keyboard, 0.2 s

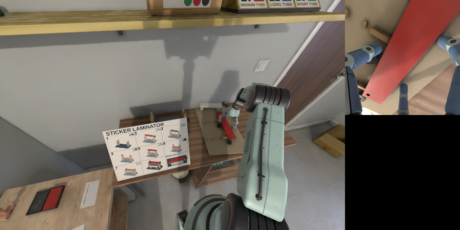R 413 682 586, -16 99 -1, 98 16 8, 109, tips 0 -47 147, 61 35 147, -59 38 146. Base. Camera 715, 0 72 69, 100 0 0

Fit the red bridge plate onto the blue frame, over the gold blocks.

> f1 l2 middle 0 -1 0
